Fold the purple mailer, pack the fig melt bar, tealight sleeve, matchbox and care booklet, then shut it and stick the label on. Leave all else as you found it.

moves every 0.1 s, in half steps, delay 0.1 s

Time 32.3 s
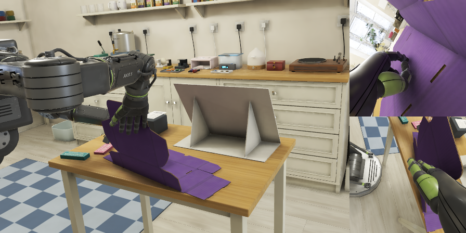C517 R460583464490595470474526593030t555604574i527645595m504653602r482645598l459624579e444524389 L470637544542590490450532580000t533422594i529390621m505460564r490462559l478462554e369578576

R474550441506480508500l500500502
R475550443505480507500l500500502
R475550443506480505500l500500502
R475548445506482505500l500499503 L496500502
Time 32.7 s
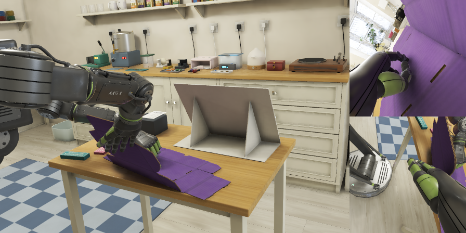C517 R454594451489596474459519589030t555604574i527645595m504653602r482645598l459625581e436520383 L470637544542590490450532580000t533422594i529390621m505460564r490462559l478462554e369578576

R477546449506484505500l501498503 L495476503506498505500i501510502
R483532465505488504500l501498503 L485464508502492507500
R490512484502494501500 L467466517494484510500i500501500e473474551
Re497506497 L454478521488476514500i499494499
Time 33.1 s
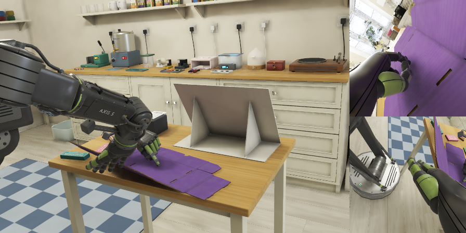C517 R450604440488597477448513584030t555604574i527645595m504653602r482645598l460623585e432518382 L469633545539592493447529579000t533422594i530400624m505460564r490462559l478462554e367576580

L448486524486472517500i499493498
L447492523485472518500i499493498
L448492524485474518500i500496499
L449494523485472518500
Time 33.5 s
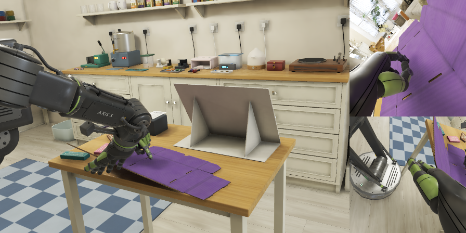C517 R449604440488597477447513584030t555604574i527645595m504653602r482645598l460623585e431519381 L458630550530595490429529564000t533422594i529392622m505460564r490462559l478462554e358572591

L449492523485472518500
L448492524486472517500
L447494526486472517500
L447494526485472518500
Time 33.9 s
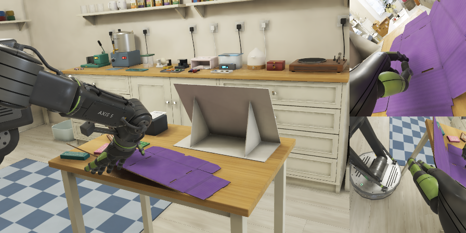C517 R450604440488597477447513584030t555604574i527645595m504653602r482645598l460623585e431519381 L447629555520597485414524545000t533422594i529390621m505460564r490462559l478462554e348570598

L450494526485472518500
L450494526485472518500
L448494524485472518500
L447494526485472518500
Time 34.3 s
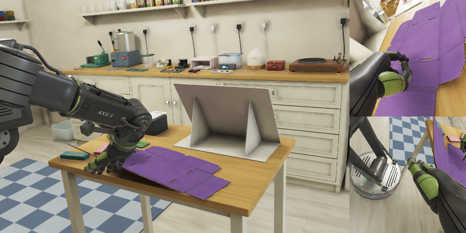C517 R450604440488597477447513584030t555604574i527645595m504653602r482645598l460623585e431519381 L435628560510597477404516523000t533422594i529390621m505460564r490462559l478462554e337569601

L447494526486472517500
L452500523487474515500
L462510518488480514500
L474522512492488509500
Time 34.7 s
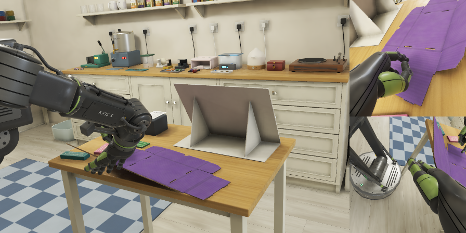C517 R450604440488597477447513584030t555604574i527645595m504653602r482645598l460623585e431519381 L424627565504595469400504501000t533422594i529390621m505460564r490462559l478462554e327568602

L489532507e497504497
L496536502500498500500e505508497
L500532500e505510494
L497522500
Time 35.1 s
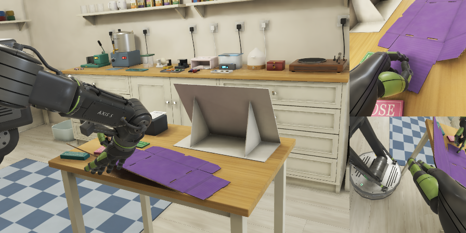C517 R450604440488597477447513584030t555604574i527645595m504653602r482645598l460623585e431519381 L421634567502594466400500495000t533422594i529390621m505460564r490462559l478462554e325569602

L494518500
Li497502501
Li496504501
Li496504502
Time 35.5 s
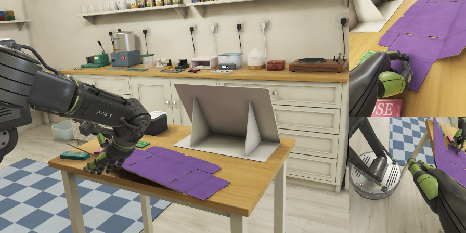C517 R449604440488597477447514584030t555604574i527645595m504653602r482645598l460623585e431519381 L421635567505594466400503495000t533422594i531388620m505460564r490462559l478462554e324570601

Li495505502
Li495504502
R502500501 Li495505502
R503500503 Li495506502
Li494506503
R500498503
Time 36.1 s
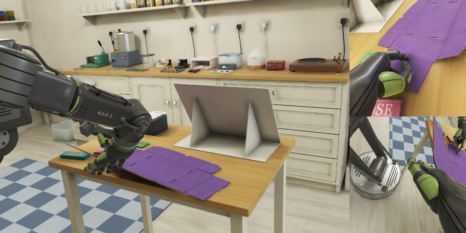C517 R450604440488597477447513584030t555604574i527645595m504653602r482645598l460623585e432519381 L422635567505594465400504495000t533422594i530388620m505460564r490462559l478462554e324570601

Li494506503
R502494504
R507472516498504499500 L496512502i495507502
R515448531497508497500 L496510502i495507502
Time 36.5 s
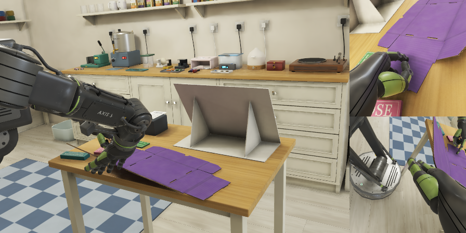C517 R450603440488597477448514584030t555604574i527645595m504653602r482644598l460623585e432519381 L422635567505594465400504495000t533422594i529389621m505460564r490462559l478462554e324570601

R522436545497512495500 Li495507502
R525434555494516495500
R525440563492522494500r500501499 Li495507502
R526450574491524492500
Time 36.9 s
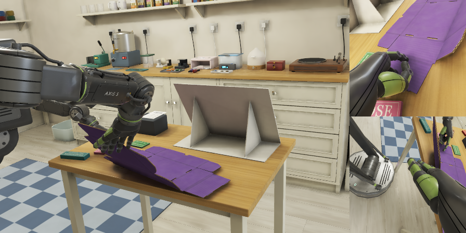C517 R455590450489596474458519589030t555604574i527645595m504653602r482644598l460623585e434519382 L422634566505594465400504496000t533422594i529389621m505460564r490462559l478462554e325570601

R527456580491526492500
R528464581491526492500
R530476583492524494500 Li496507503
R532490587494520498500l500502498
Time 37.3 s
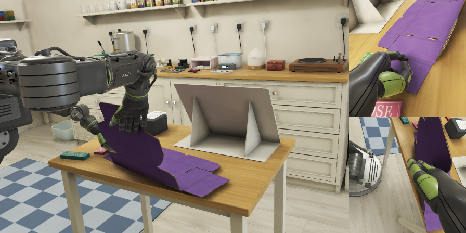C517 R463581469490595470480527594030t555604574i527645595m504653602r483645597l459621587e448525392 L422634567505594466400504495000t533422594i528390621m505460564r490462559l478462554e325570601

R533500588494516498500
R533506588494516498500r499500500l503502498 Li497507502
R533518585495514496500l503502498 Li498506502
R534530581495510496500l505502498
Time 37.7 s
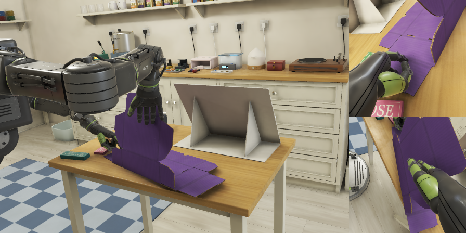C517 R471581485488595470494529596030t555604574i527645595m504653602r485644599l454622585e458529403 L422634567506594466400504495000t533422594i527391622m505460564r490462559l478462554e324570601

R534540578496506499500r496501498l507501499e545520577 Li499505502
R532548574496504499500r495502497l510501501
R527552562496502499500r494503496l513501501 Li499505501
R524552549496500499500r494504496l514500503 Li499504501
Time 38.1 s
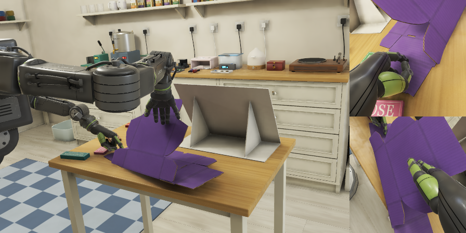C517 R480588501488595472505529596030t555604574i527645595m504654602r486643599l452624581e467533417 L422634567506594466400504495000t533422594i528391622m505460564r490462559l478462554e324570601

R527550539497500497500r496501499l506498503
R527548533498500496500l499499502 Li498505502
R524546531500502497500
R524540528
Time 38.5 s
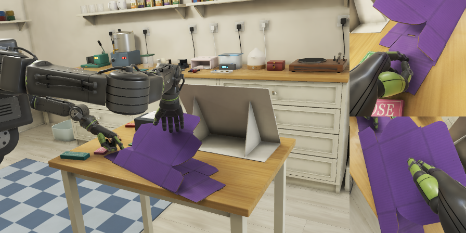C517 R485599509488595470506531595030t555604574i527645595m504654602r481645597l462623585e471539428 L422634567505594466400504495000t533422594i529390621m505460564r490462559l478462554e324570601

R514526517l499499500
Rr501500501
hold
R498498499498500499500 Li497507502
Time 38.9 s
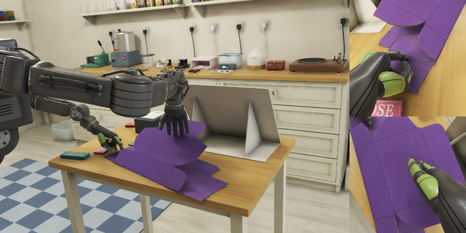C517 R488604513489595470506530595030t555604574i527645595m505654602r481646597l461622585e472541432 L422635567505594466400504495000t533422594i530389621m505460564r490462559l478462554e324570601

Rr501498502
Rr501497503l500500501
Rr501498502 Li496507503
Rr501501499
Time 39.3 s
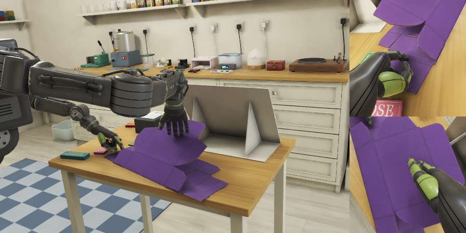C517 R488604513489595470507531595030t555604574i527645595m505654602r482644598l460623585e472541432 L422635567505594466400504495000t533422594i529390621m505460564r490462559l478462554e324570601

Rr501501499
Rr500501498
Rr500500499l500500499 Li497508503
Rr499500500
Rm499499501
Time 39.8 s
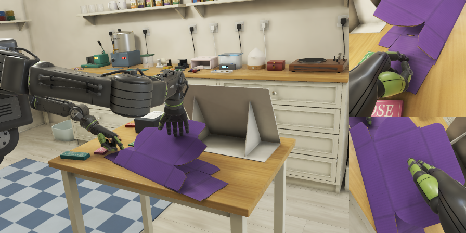C517 R488604512489595470507531595031t555604574i527645595m505654601r483645597l461622586e472541432 L422634567505594466400504495000t533422594i529390621m505460564r490462559l478462554e324570601

Rr500500501 Li497507502
hold
Rl500500501
Rm499499502r500501498 Li496507502
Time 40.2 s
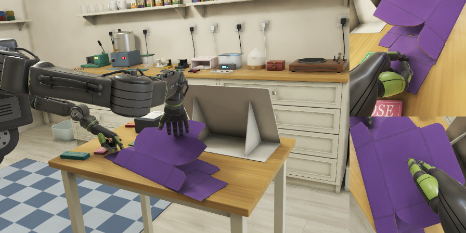C517 R488604512489595470507531595031t555604574i527645595m504654601r482645597l460622585e472541432 L422634567505594465400504495000t533422594i529390621m505460564r490462559l478462554e324570601

hold
Li496508502
Rm500499500r500500499
Rm499500500r500501498l500500499
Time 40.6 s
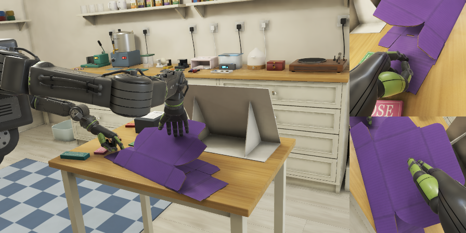C517 R488604512489595470507531595030t555604574i527645595m504654602r483644599l460622586e472541432 L422634567505594465400504495000t533422594i529390621m505460564r490462559l478462554e324570601

Li497509503
Rm500499501
Rm500499500
Rr499503496
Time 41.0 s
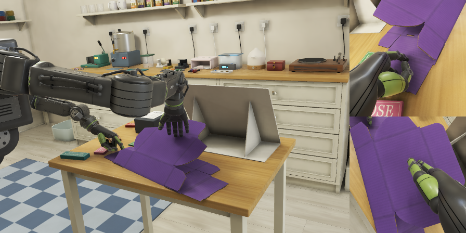C517 R488604512489595470507531595030t555604574i527645595m504654602r483643600l460622585e472541432 L422634567505594466400504495000t533422594i529390621m505460564r490462559l478462554e324570601

Rm500499501r499503495l500500501 Li496510504
Rm500498502r499503495
Rr499503494 Li496509503
Rr499504493
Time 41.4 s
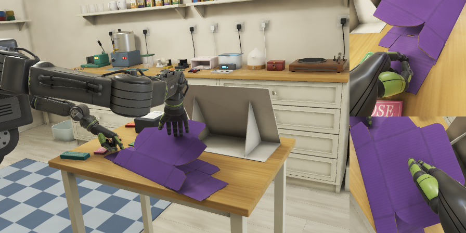C517 R488604512489595470507531595030t555604574i527645595m505653602r483643600l460623586e472541432 L422634567505594466400504495000t533422594i529390622m505460564r490462559l478462554e324570601

Rm499499501r499505492
Rr499505492l500500499
Rm499500501r500502497
hold
hold
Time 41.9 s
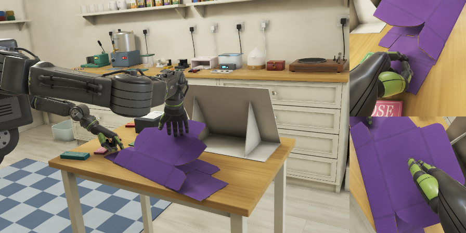C517 R488604512489595470507531595030t555604574i527645595m505653602r482646597l461622585e472541432 L422634567505594465400504495000t533422594i529390621m505460564r490462559l478462554e324570601

Rr500502498 Li497509503
Rm499500499r500502498l500500501
Rr500502497
Rr500501498
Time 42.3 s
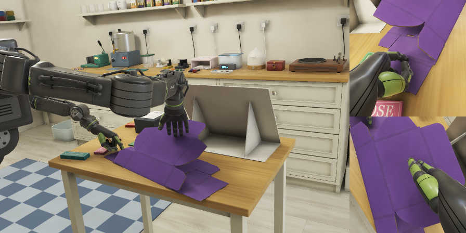C517 R488604512489595470507531595030t555604574i527645595m505653603r482646597l460623585e472541432 L422634567505594466400504495000t533422594i529390621m505460564r490462559l478462554e324570601

Rm499500500
Rm499499501r500502498
Rl500500499
hold
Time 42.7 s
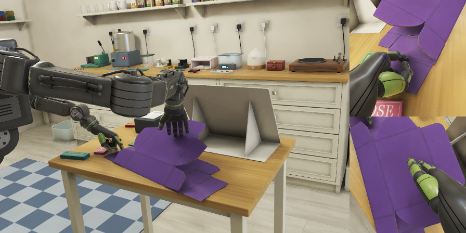C517 R488604512489595470506531595030t555604574i527645595m505653602r483645598l460622586e472541432 L422634567505594466400504495000t533422594i529390621m505460564r490462559l478462554e324570601

Rm499499502r500501498
Rr500500499
Rm499500501r500499501
Rm499501499l500500501
